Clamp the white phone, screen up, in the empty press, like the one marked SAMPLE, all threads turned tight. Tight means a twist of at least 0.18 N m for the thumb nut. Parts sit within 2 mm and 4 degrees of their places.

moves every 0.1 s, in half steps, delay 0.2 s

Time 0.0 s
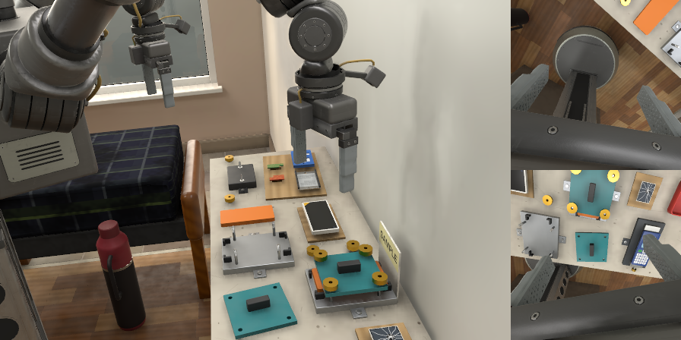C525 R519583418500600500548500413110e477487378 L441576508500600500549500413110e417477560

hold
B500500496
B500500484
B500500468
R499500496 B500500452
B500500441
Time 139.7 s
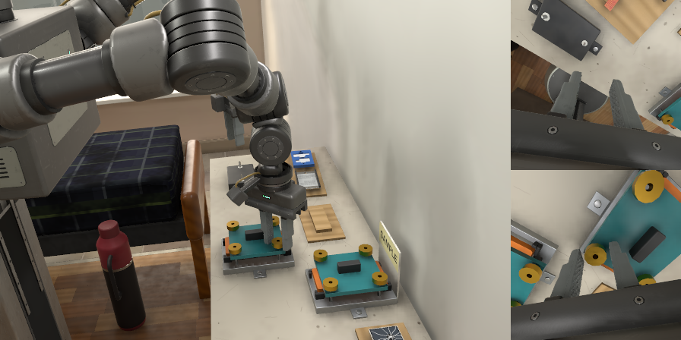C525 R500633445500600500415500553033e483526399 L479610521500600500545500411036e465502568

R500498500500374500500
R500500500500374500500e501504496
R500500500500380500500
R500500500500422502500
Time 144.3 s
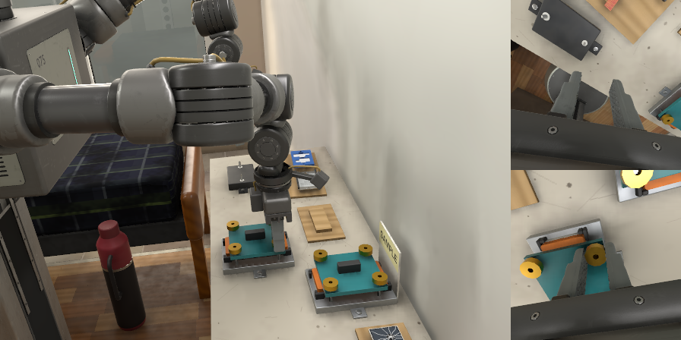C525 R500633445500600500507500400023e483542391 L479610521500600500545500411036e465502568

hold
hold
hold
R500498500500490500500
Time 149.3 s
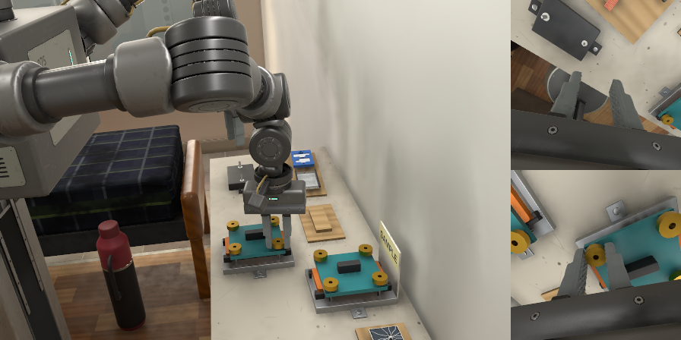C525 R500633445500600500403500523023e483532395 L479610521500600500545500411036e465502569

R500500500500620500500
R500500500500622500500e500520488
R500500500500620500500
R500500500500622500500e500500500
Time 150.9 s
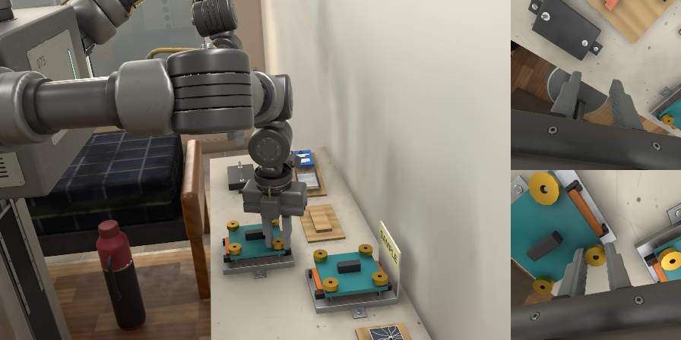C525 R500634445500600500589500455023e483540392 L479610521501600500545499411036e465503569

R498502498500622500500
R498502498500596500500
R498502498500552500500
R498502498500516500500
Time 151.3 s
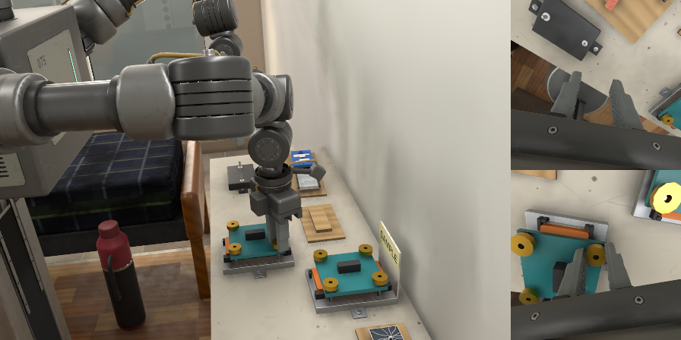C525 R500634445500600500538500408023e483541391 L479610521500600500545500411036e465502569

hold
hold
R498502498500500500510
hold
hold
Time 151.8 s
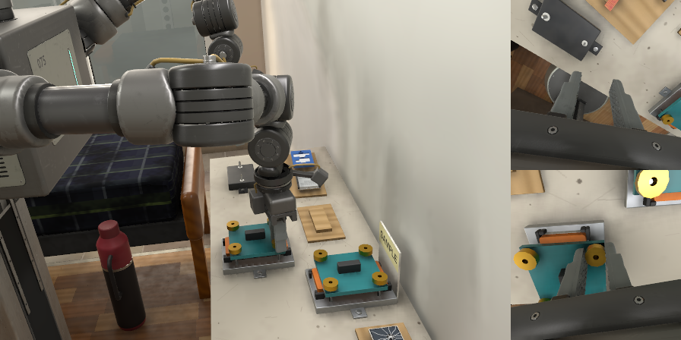C525 R500634445500600500525500403023e483543391 L479610521500600500545499411036e465502569

hold
R500498500500490500500
R500498502500454500500e501482506
R500498502500416500500
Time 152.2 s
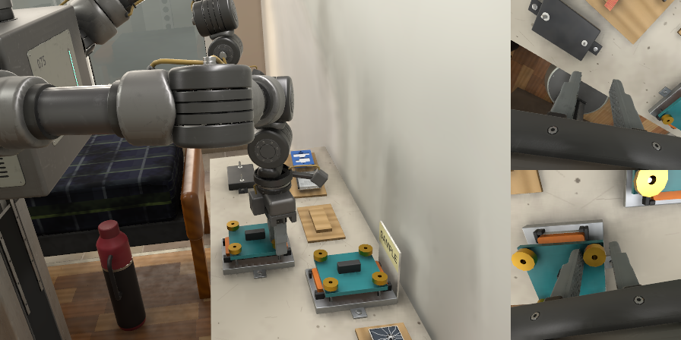C525 R500634444500600500525500403033e483543391 L479610521500600500545500411036e465502568

R500500502500390500500
R500502500500384500500
R500500500500382500500e500476512
R500498500500384500500
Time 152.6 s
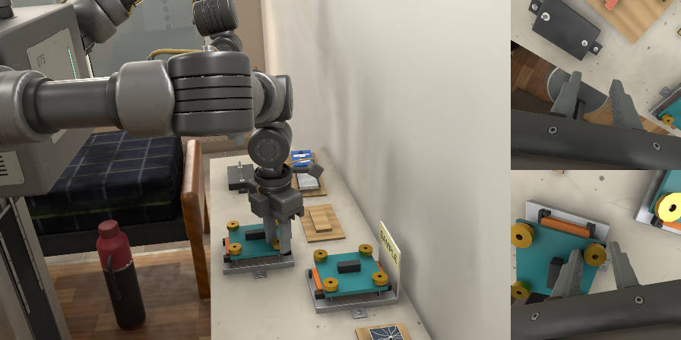C525 R500634445500600500573500431033e484539392 L479610521500600500545500411036e465502568

R500498502500382500500
R500498500500384500500
R500500500500384500500e498472512
R500500498500384500500
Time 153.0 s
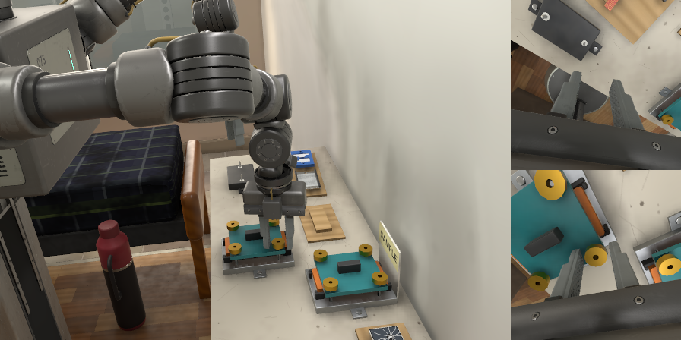C525 R500634445500600500600500493033e483535394 L479610521500600500545500411036e465502568

R500500500500382500500
R500498500500390500500
R498500500500428500500
hold
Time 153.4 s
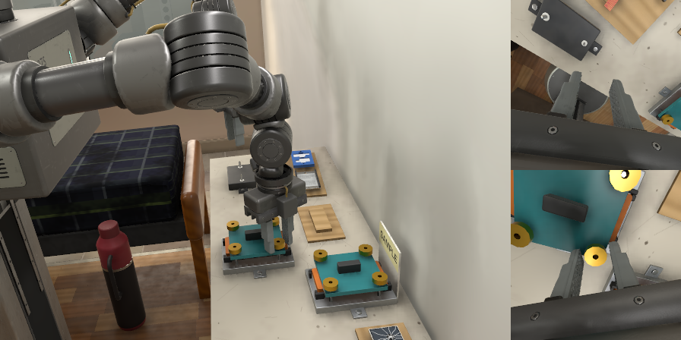C525 R500634445500600500569500573033e483530397 L479610521501600500545499411036e465502569

R500500500500494500500
hold
hold
R500500500500500500467
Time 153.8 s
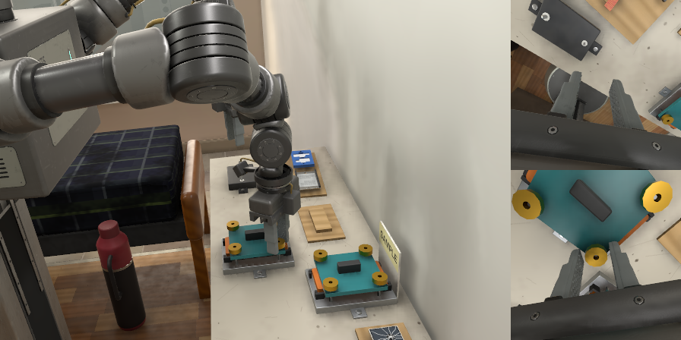C525 R500634445500600500550500586033e483529397 L479610521500600500545500411036e465502569

hold
hold
hold
hold
hold
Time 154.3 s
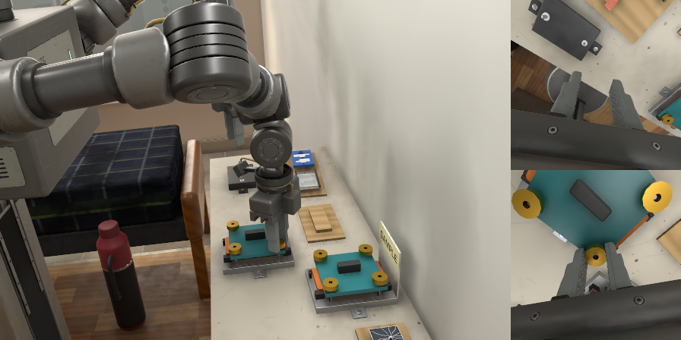C525 R500634445500600500550500586023e483529397 L479610521500600500545500411036e465502569

R500500500500522498500
R500500500500562498500e501508496
R500500500500596500500
R500500500500610500500
R500500500500612500500
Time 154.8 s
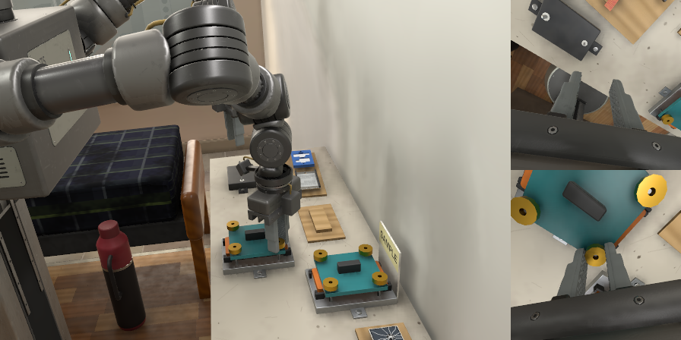C525 R500634445500600500564500577023e483530396 L479610521500600500545500411036e465502569

R500500500500612500500e501522492
R500500500500612500500
R500500500500610500500
R500500500500610500500e500516490
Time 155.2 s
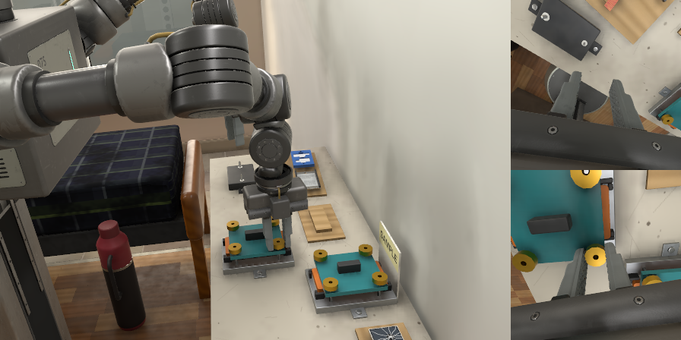C525 R500634445500600500599500512023e483534394 L479610521500600500545500411036e465502569

R500500500500610500500
R500500500500612500500
R500500500500610500500
R500500500500588500500
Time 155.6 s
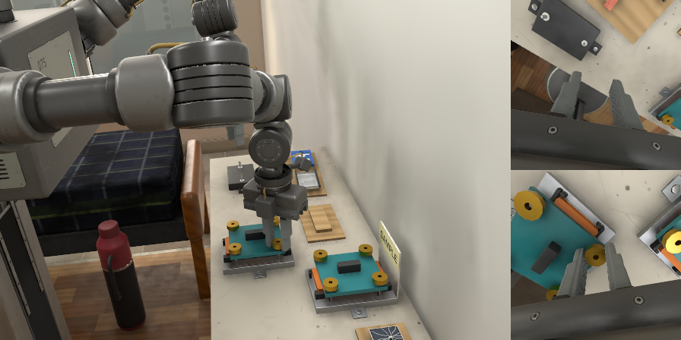C525 R500634445500600500581500442023e483538393 L479610521500600500545500411036e465503569

R500498500500548500500
hold
hold
hold
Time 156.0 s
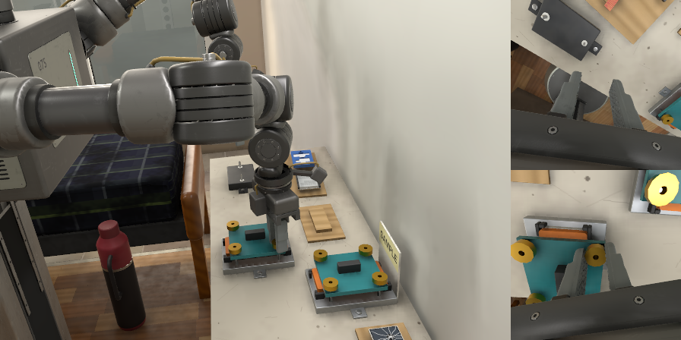C525 R500634445500600500536500407023e483542391 L479610521500600500545500411036e465503569

R500498500500500500510
hold
hold
hold
R500494500500476500500
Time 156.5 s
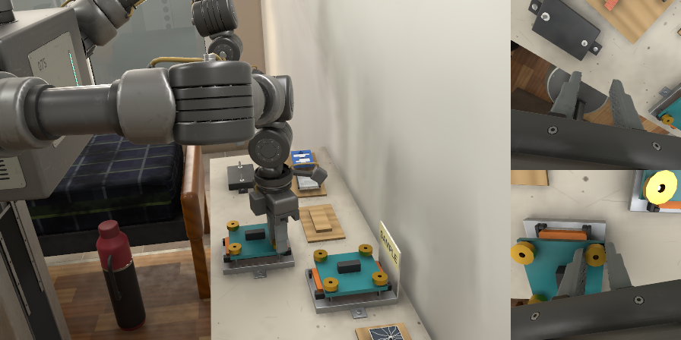C525 R500634445500600500535500406030e483542391 L479610521500600500545500411036e465503569

R500482500500436500500e499468504
R495472503500402500500
R491468506500386500500
R481476513500384500500
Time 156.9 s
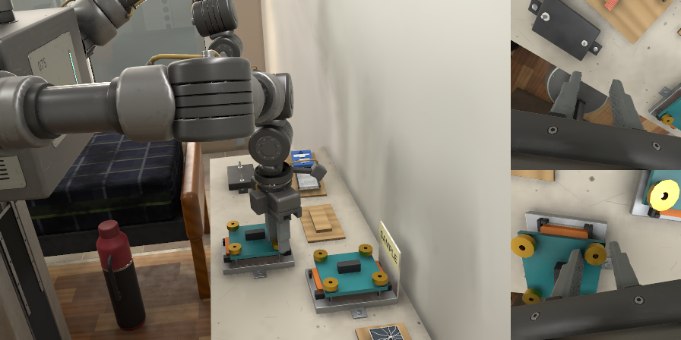C525 R500632445500600500551500414033e483540391 L479610521500600500545500411036e465503569

R478482518500386500500e499466518
R471488523500386500500e499470526
R466492528500384500500e499470526
R462496530500386500500
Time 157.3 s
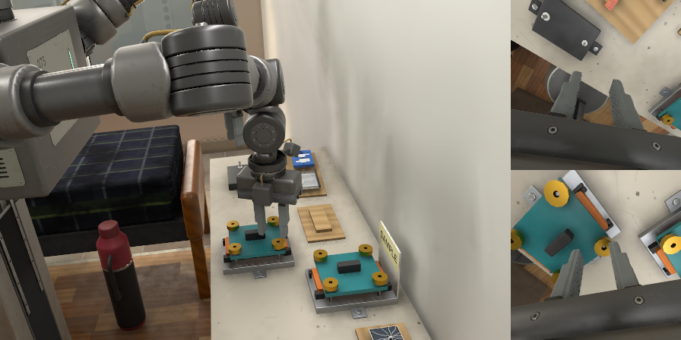C525 R498627447500600500596500473033e483532394 L479610521500600500545500411036e465502569

R462500530500386500500
R462500530500386500500
R464500528500386500500e498478534
R462500530500384500500
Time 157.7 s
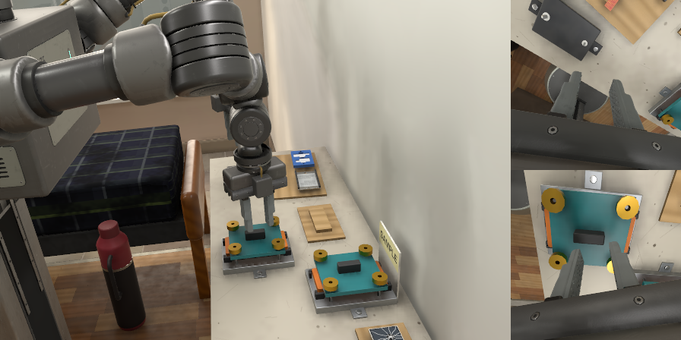C525 R491626453500600500587500549033e483528399 L479610521500600500545500411036e465502568

R462498530500386500500
R462500530500386500500
R464502528500386500500e495482540
R474508522500386500500
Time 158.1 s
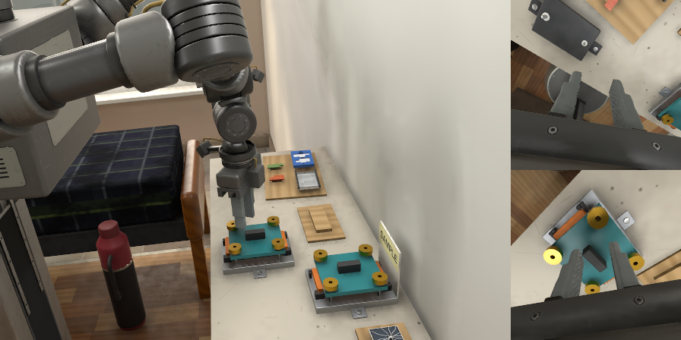C525 R484627458500600500528500596033e483524406 L479610521500600500545500411036e465502569

R483516515500384500500
R490522508500386502500
R495524503500386502500e500502520
R498522502500386500500e498496520
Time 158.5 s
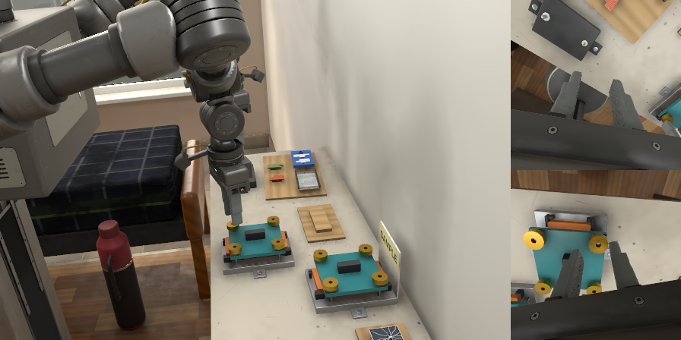C525 R478629463500600500445500583033e482523414 L479610521500600500545499411036e465503569

R498520500500386500500e496492520
R500514500500410500500
R500506500500450500500
hold
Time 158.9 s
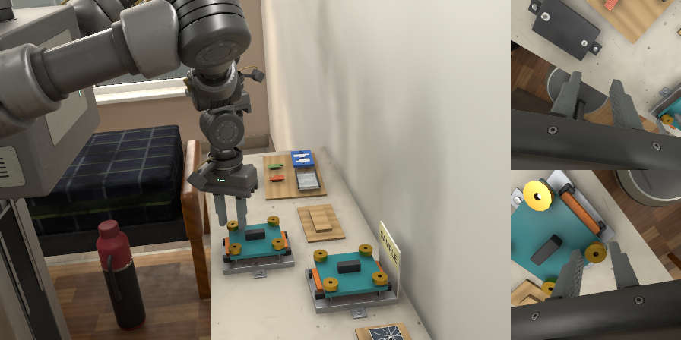C525 R477633463500600500405500530033e482522418 L479610521500600500545500411036e465503569

hold
hold
R500500500500500500467
hold
